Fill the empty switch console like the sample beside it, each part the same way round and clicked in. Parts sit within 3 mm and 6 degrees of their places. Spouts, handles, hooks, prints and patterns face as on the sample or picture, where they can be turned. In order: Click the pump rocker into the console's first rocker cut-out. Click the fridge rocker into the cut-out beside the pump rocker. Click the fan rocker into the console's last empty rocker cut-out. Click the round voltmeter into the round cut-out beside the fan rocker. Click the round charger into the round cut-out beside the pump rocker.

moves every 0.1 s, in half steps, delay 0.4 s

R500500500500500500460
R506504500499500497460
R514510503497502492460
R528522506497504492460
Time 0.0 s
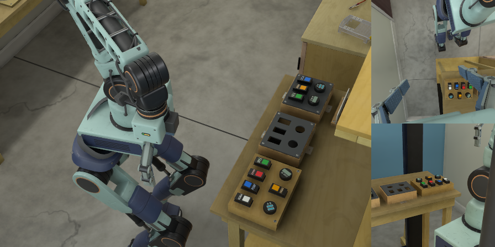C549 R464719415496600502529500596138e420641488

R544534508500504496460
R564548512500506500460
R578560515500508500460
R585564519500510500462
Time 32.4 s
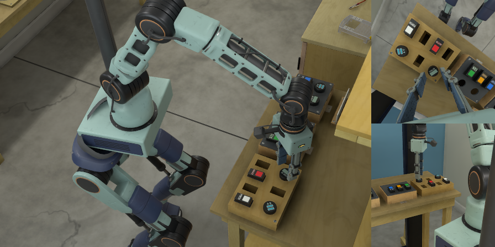C549 R544765434500600500465500594046e472654463

R500504500
hold
R500500500500500500460
R500500500500500500460
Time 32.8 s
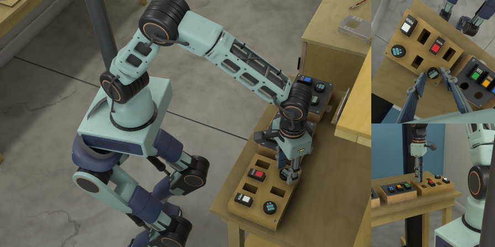C549 R544770435499600500465500594046e474655462

R500500500500500500460
R500500500500500500464
hold
hold
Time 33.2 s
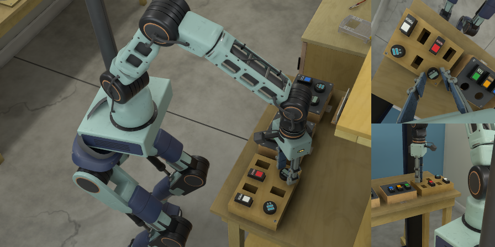C549 R544770435500600500465500594041e474655462

hold
hold
R500490500
R500478500
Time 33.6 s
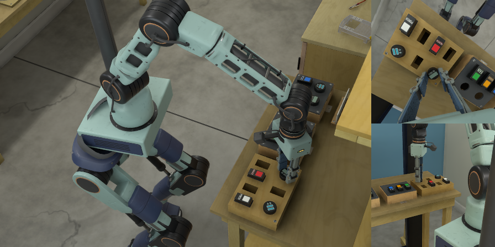C549 R544770435500600500465500594034e474655462

R500460500
R500448500
R501440503500504500500
R503444510500512500500
R507456520500526500500
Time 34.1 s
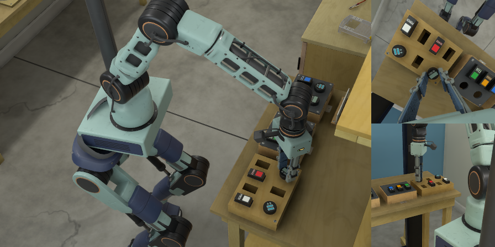C549 R544768435500600500465500594034e473654463

R509472531500542500500
R515488544500562500500
R518496558502576501500
R521502564501584503500
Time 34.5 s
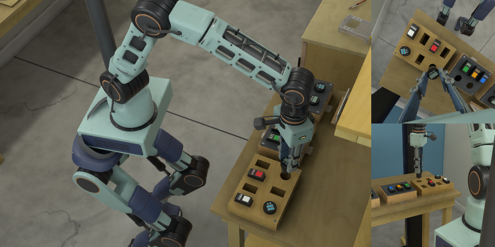C549 R544756435500600500469500595034e469651466

R521504564500588500500e512500524
R519510557500578500500
R514516548500568500500
R512522537500552500500
